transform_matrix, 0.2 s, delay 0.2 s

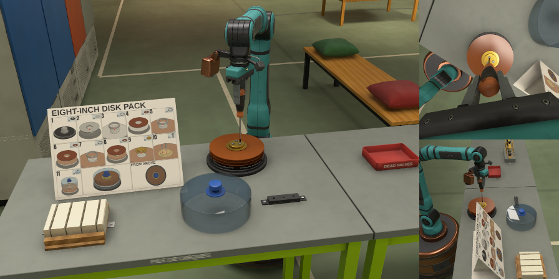R 589 -25 252, -1 0 -100, 93 -37 -1, 33. Base. Camera 1937 139 814, -87 -18 -47, -18 98 -3
matrix: 0.375 0.927 -0.006 0.589 0.927 -0.375 0.003 -0.025 0.001 -0.007 -1.000 0.252; gripper: 0.033
base: 0.000 0.000 0.000

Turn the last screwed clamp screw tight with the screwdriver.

matrix: -0.377 0.926 -0.005 0.588 0.926 0.377 -0.002 -0.025 0.000 -0.005 -1.000 0.247; gripper: 0.023
